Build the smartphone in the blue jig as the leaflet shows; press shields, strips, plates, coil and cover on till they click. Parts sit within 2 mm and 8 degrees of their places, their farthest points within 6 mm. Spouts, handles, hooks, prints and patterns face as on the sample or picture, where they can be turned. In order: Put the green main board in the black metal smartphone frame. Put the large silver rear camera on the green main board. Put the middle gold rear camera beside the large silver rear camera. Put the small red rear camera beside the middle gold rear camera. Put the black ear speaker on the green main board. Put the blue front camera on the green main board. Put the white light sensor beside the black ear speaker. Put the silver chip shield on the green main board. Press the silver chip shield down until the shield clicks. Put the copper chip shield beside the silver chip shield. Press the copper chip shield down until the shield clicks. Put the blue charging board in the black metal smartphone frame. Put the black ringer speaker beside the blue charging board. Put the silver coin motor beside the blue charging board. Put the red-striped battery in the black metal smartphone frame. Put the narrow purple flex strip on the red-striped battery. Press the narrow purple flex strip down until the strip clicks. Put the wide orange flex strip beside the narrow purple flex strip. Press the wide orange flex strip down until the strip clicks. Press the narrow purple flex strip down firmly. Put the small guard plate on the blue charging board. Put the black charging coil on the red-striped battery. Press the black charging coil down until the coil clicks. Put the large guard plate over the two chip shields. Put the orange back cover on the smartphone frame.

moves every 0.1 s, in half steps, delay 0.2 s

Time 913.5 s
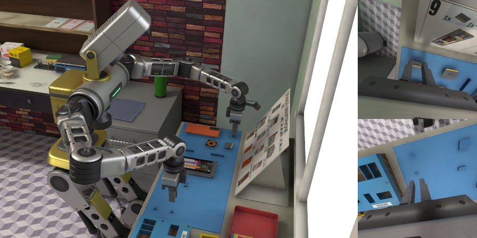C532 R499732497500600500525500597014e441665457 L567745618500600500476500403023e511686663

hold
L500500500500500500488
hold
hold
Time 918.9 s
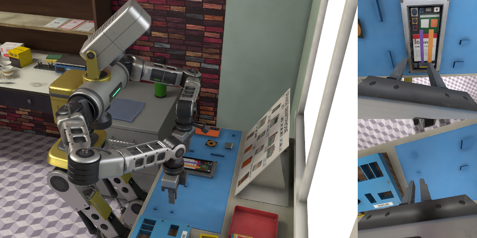C532 R499733497500600500525500597014e440665457 L512738570500600500440500420054e516688644

L553500556500570500500
L553502556500570500500
L555504557502570501500
L553506556502568501500e489484540
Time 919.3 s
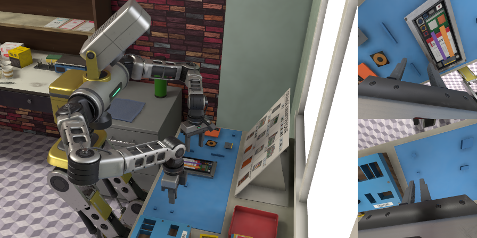C532 R499733497500600500525500597014e440665457 L523738582500600500409500458054e514685655

L553510556500568500500
L551512552500570500500
L541518542501570498500
L527522529501564498500
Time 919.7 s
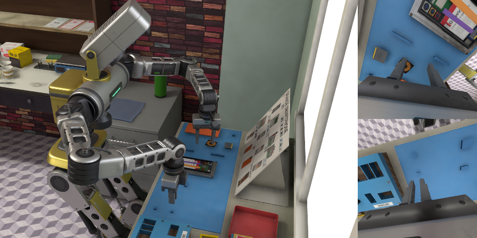C532 R499733497500600500525500597014e440665457 L535739594499600500400499507054e511683663

L513520514500540500500
L504516505500516500500
L500514500
L500510500
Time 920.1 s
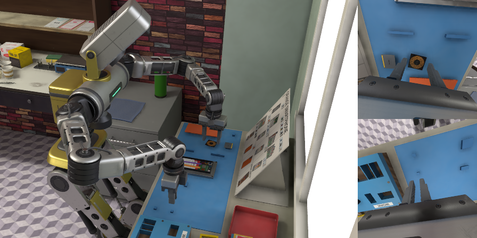C532 R499733497500600500525500597014e440665457 L540743599500600500409500542054e511684665

L500508500
L500506500
hold
hold
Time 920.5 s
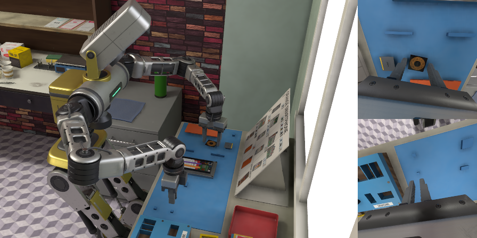C532 R499733497500600500525500597014e440665457 L540746599500600500410500543054e510685665

hold
L500500500500500500488
hold
hold
hold
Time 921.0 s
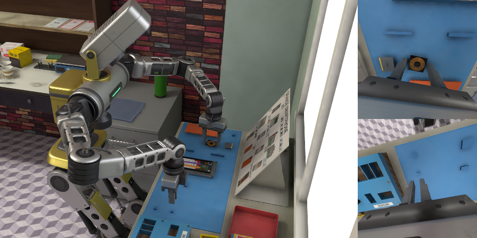C532 R499733497500600500525500597014e440665457 L540746599500600500410500543049e510685665

L500496500
L500488500
L494478487500498500500
L479470465500494500500
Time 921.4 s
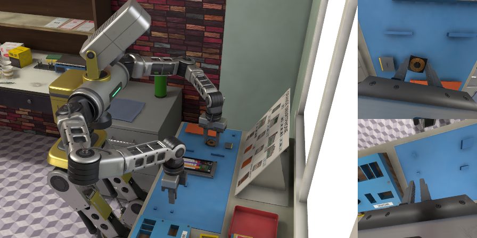C532 R499733497500600500525500597014e440665457 L540746599500600500410500543042e510685665

L463470440500490500500
L452478422500488500500e522492446
L448488413500490500500e522494437
L446494409500490500500
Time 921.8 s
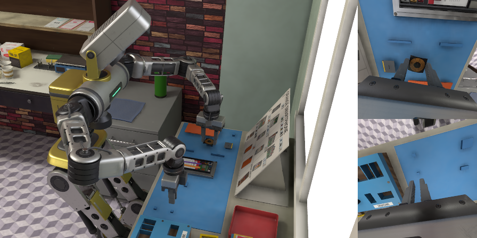C532 R499733497500600500525500597014e440665457 L534740590500600500408500539042e514683657

L446498409500490500500
L446500409500490500500
L451506421499490502500
L461512439497488501500
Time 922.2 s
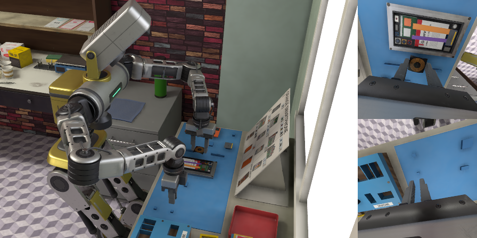C532 R499733497500600500525500597014e440665457 L523738571500600501405500531042e517684641

L476516461498490499500
L489516482
L498512496
hold
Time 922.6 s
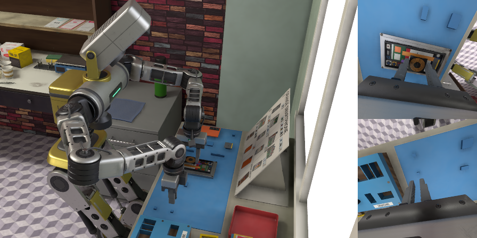C532 R499733497500600500525500597014e440665457 L515741560500600500403500525042e517687632

L502502501
hold
hold
L500502500
L500504500
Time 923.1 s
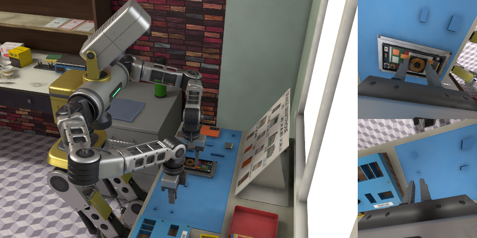C532 R499733497500600500525500597014e440665457 L515742560500600500403500525042e517687632

L500504500
hold
L500502500
hold
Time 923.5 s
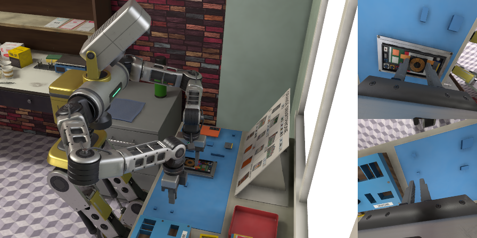C532 R499733497500600500525500597014e440665457 L515743560500600500403500525042e517688632

hold
hold
L500500500500500500503
hold
L500496500
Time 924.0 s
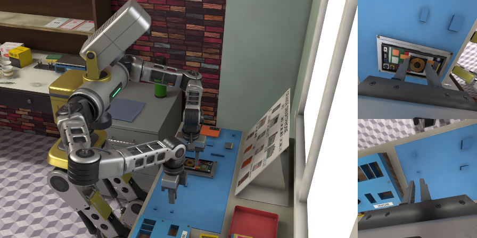C532 R499733497500600500525500597014e440665457 L515743560500600500403500525045e517688632

L500490500
L500490500
L500494500
hold
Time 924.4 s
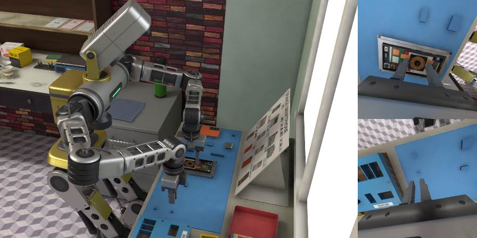C532 R499733497500600500525500597014e440665457 L515742560500600500403500525045e517687632

hold
hold
L500500500500500500461
hold
L500502500
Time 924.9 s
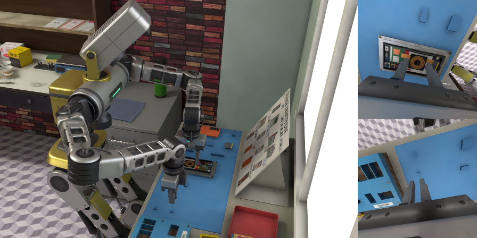C532 R499733497500600500525500597014e440665457 L515741560500600500403500525045e517687632

hold
L500504500
L500508500
L499514502
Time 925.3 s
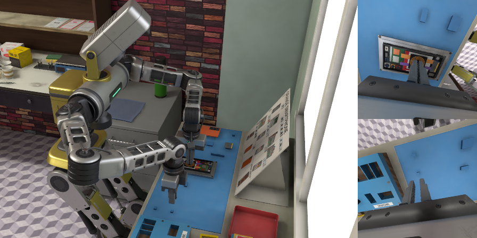C532 R499733497500600500525500597014e440665457 L515742560500600500403500525003e517687632

L499520502
L498528503
L498538503
L498530503
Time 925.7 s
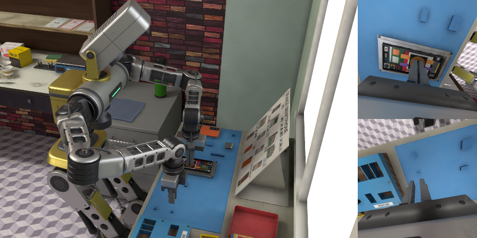C532 R499732497500600500525500597014e440665457 L516742560501600499403501525003e517688632

L499510502
L500496500e502490497
L500486500
L500482500
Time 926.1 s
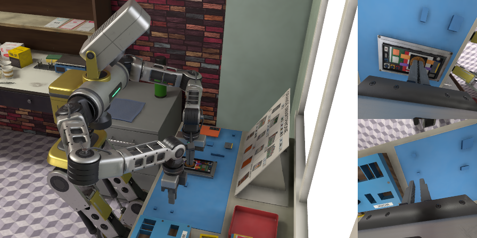C532 R499733497500600500525500597014e440666457 L516742560500600500403500525003e517688632

hold
L500496500
hold
hold
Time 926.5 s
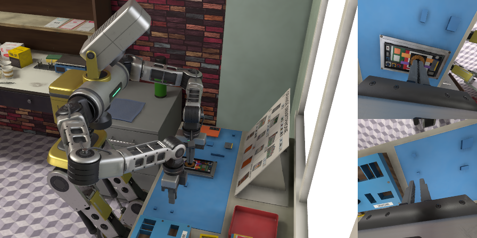C532 R499733497500600500525500597014e440665457 L516740560500600500403500525003e517686632

L522494517500472500520
L547490538500442500500
L565490556500428500500
L571494561500428500500
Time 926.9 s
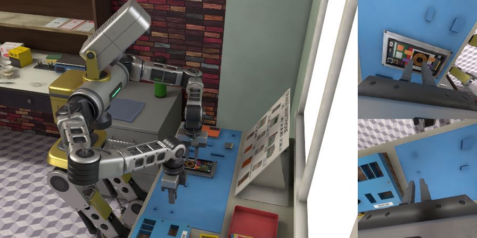C532 R499733497500600500525500597014e440665457 L520739563500600500400500505023e517685636

L576498564500430500500
L579500564500430500500
L577502563500430500500e495492536
L574504563500430500500
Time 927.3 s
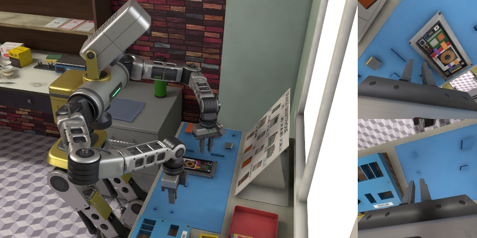C532 R499733497500600500525500597014e440665457 L534738575500600500408500460023e516685644

L576506564501430498500
L573512562501430498500
L560516548500430500500
L542518535500434500500
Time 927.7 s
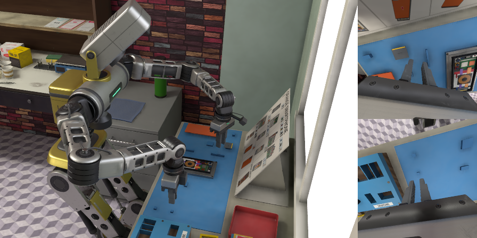C532 R499733497500600500525500597014e440665457 L552739590500600500446500416023e515685652

L522518517500458500500
L508516507
L501512498
L500508500
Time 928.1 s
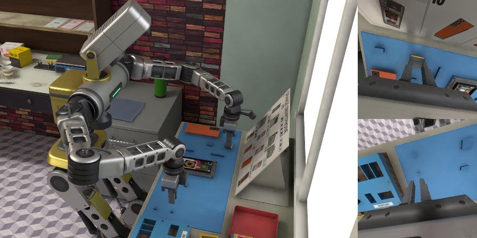C532 R499733497500600500525500597014e440665457 L558743595499600500476500403023e514686652

L500506500
L500506500
hold
hold
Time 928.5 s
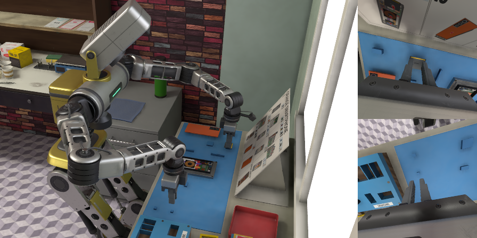C532 R499733497500600500525500597014e440665457 L558744595500600500475500403023e514688652

hold
L500500500500500500488
hold
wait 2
L500496500
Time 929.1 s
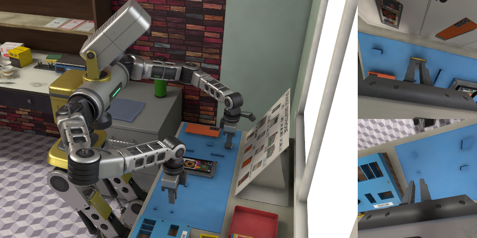C532 R499733497500600500525500597014e440665457 L558745595500600500475500403012e514688652

L500488500
L489480487
L472474464e505488487
L457474438e510488471
L444480420e510494458
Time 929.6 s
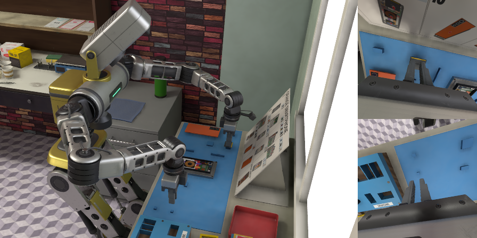C532 R499733497500600500525500597014e440665457 L557742594500600500475500403013e515687652

L436490410e509502448
L434494409e508502442
L436498410
L436502410
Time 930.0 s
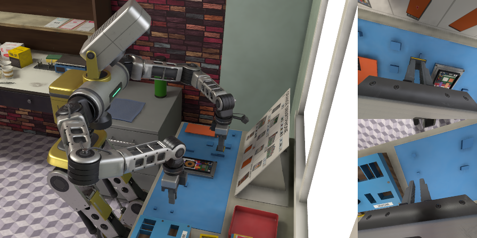C532 R499733497500600500525500597014e440665457 L546738578500600500475500403013e516685644

L443506419
L455512437
L472516461500500500500
L488516481
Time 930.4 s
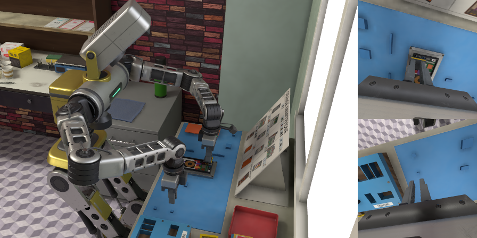C532 R499733497500600500525500597014e440665457 L532739558500600500475500403013e516687627

L499512495
L500506500
hold
hold
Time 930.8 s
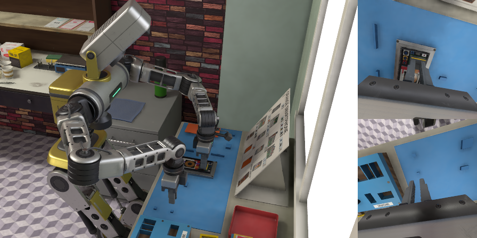C532 R499733497500600500525500597014e440665457 L529742554500600500475500403013e516689625

hold
L502502501
L500504500500502500500
L500504500
L500504500
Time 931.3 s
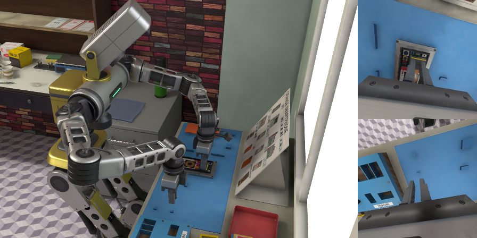C532 R499733497500600500525500597014e440665457 L529742555500600500475500403013e516689625

L500502500
hold
hold
L500500500500500500503
hold
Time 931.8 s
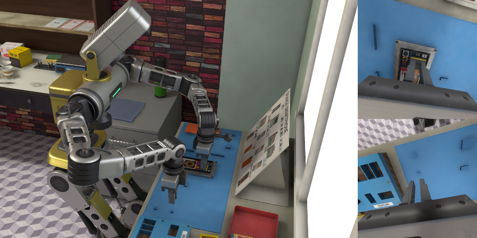C532 R499733497500600500525500597014e440665457 L529743555500600500474500403013e516689625

L500502500
L500506500
L499512502
L499520502
L498530503
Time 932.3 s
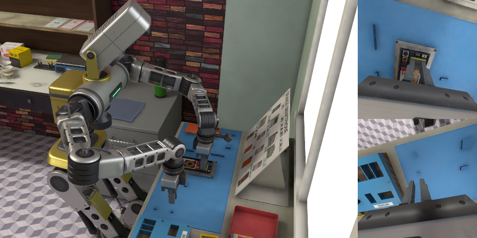C532 R499732497500600500525500597014e440665457 L529743555500600500474500403016e516689625

L498538503
L498532503
L499512502
L500496500e502490501
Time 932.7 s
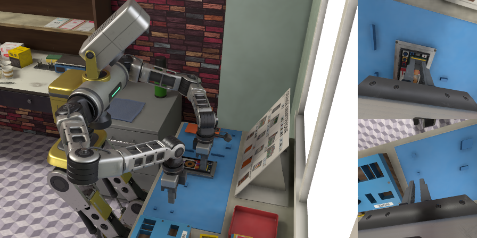C532 R499732497501600500525500597014e440665457 L529743554501600499474499403016e516690626

L500484500
L500480500
L500488500
hold
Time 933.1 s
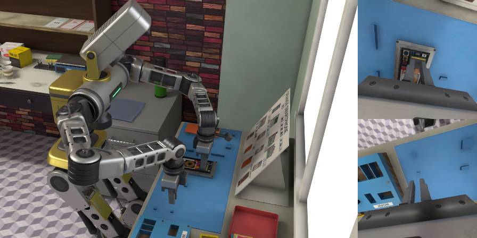C532 R499733497500600500525500597014e440665457 L529740554500600500474500403016e516688625

hold
L500506500
L500512500
L499518502
L499518502
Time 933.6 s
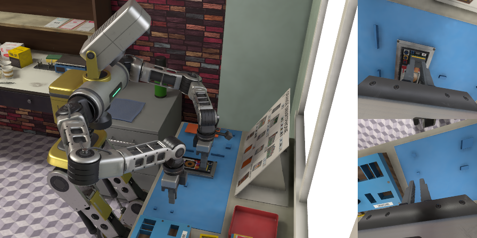C532 R499733497500600500525500597014e440665457 L529741555500600500474500403016e516688625

L499522502
L499528502
L499536502
L498544503
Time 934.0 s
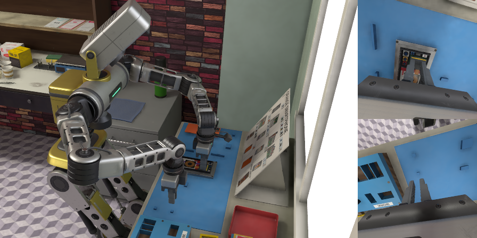C532 R499732497500600500525500597014e440665457 L529743555500600500474500403016e516689626

L498546503
L498542503
L500522500
L501500498
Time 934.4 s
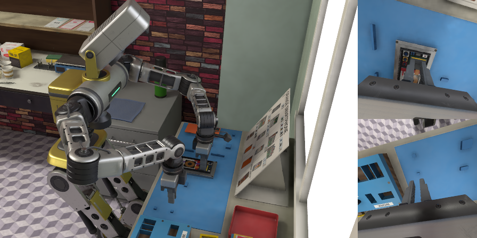C532 R499732497501600500525500597014e440665457 L529743555501600499474499403016e516689626

L501488498
L501478498
L500482500
L500492500
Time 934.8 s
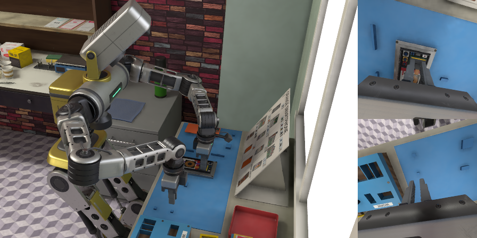C532 R499733497500600500525500597014e440666457 L529742555500600500474500403016e516689625

hold
hold
L501494538500500500540
L504488578500500500540e505490579
